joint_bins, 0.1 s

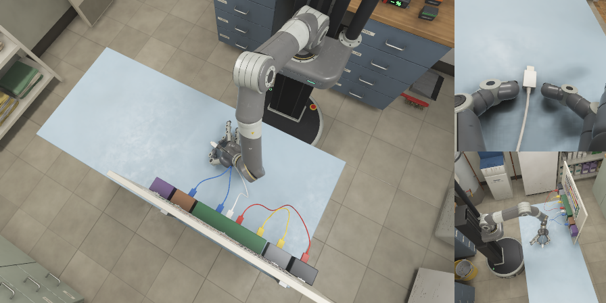R joints 11 62 18 100 135 -88 89, 524 -175 14, -23 -76 -61, -97 18 15, 29, tips 0 -27 158, 30 119 162, 0 25 160, -30 125 157. Torso joints 789. Base. Camera 822 112 1162, -25 -19 -95, -46 88 -6

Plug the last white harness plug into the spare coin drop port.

128 129 128 127 128 128 128 49 128 128 128 128 128 128 128 128 128 128 128 128 128 128 128 128
